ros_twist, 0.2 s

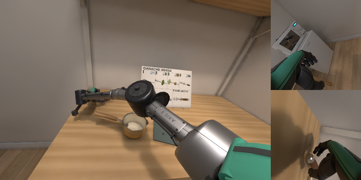R 758 -271 31, 9 -82 -56, 100 10 2, 46, tips 15 16 124, 24 77 125, 6 77 125, -10 40 66, -21 39 59. L 347 521 163, 12 11 -99, -96 -22 -14, 60, tips 15 -9 125, 21 -84 125, 4 -85 125, -12 -85 122, -27 -87 109. Base. Head -38 18. Camera 167 -58 435, 67 -59 -45, -61 -78 13

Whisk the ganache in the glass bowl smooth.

right_twist: {linear: {x: -0.019, y: 0.035, z: 0.103}, angular: {x: -0.04, y: -0.02, z: 0.00}}
right_gripper: {position: 0.046}
right_thumb: {thumb_x: 0.000, thumb_y: 0.000, thumb_z: 0.000}
right_index: {index_x: 0.000, index_y: 0.000, index_z: 0.000}
right_middle: {middle_x: 0.000, middle_y: 0.000, middle_z: 0.000}
right_ring: {ring_x: 0.000, ring_y: 0.000, ring_z: 0.000}
right_little: {little_x: 0.000, little_y: 0.000, little_z: 0.000}
left_twist: {linear: {x: 0.000, y: 0.000, z: 0.000}, angular: {x: 0.00, y: 0.00, z: 0.00}}
left_gripper: {position: 0.060}
left_thumb: {thumb_x: 0.000, thumb_y: 0.000, thumb_z: 0.000}
left_index: {index_x: 0.000, index_y: 0.000, index_z: 0.000}
left_middle: {middle_x: 0.000, middle_y: 0.000, middle_z: 0.000}
left_ring: {ring_x: 0.000, ring_y: 0.000, ring_z: 0.000}
left_little: {little_x: 0.000, little_y: 0.000, little_z: 0.000}
cmd_vel: {linear: {x: 0.000, y: 0.000}, angular: {z: 0.00}}
head: {pan: 0.00, tilt: 0.00}
